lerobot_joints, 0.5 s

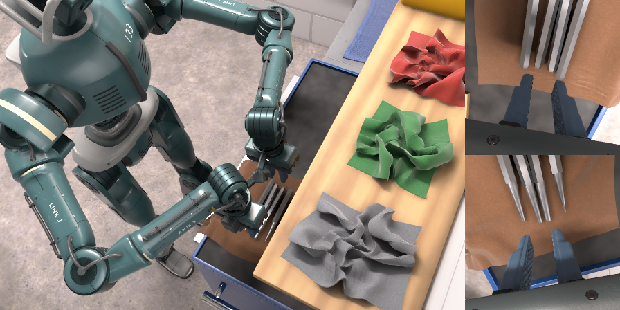R joints 71 32 -73 99 69 -97 -28, 485 -124 451, 11 -1 -99, 99 0 11, 22. L joints 76 17 -78 90 69 -95 -20, 486 29 456, 12 0 -99, -99 0 -12, 23. Torso joints 498. Base. Camera 736 -403 1417, -34 39 -86, 86 49 -12
{"right_j1.pos": 71.0, "right_j2.pos": 32.1, "right_j3.pos": -73.0, "right_j4.pos": 98.7, "right_j5.pos": 69.1, "right_j6.pos": -96.5, "right_j7.pos": -27.7, "right_grip.pos": 20, "left_j1.pos": 75.6, "left_j2.pos": 17.4, "left_j3.pos": -78.4, "left_j4.pos": 90.3, "left_j5.pos": 69.4, "left_j6.pos": -94.8, "left_j7.pos": -20.3, "left_grip.pos": 21, "t1.pos": 497.7, "forward.pos": 0.0, "left.pos": 0.0, "turn_left.pos": 0.0}

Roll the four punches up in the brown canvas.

{"right_j1.pos": 72.2, "right_j2.pos": 26.9, "right_j3.pos": -75.4, "right_j4.pos": 84.1, "right_j5.pos": 62.9, "right_j6.pos": -87.8, "right_j7.pos": -35.5, "right_grip.pos": 20, "left_j1.pos": 75.8, "left_j2.pos": 12.4, "left_j3.pos": -79.9, "left_j4.pos": 75.3, "left_j5.pos": 63.3, "left_j6.pos": -87.0, "left_j7.pos": -29.1, "left_grip.pos": 21, "t1.pos": 498.3, "forward.pos": -0.1, "left.pos": 0.0, "turn_left.pos": 0.0}
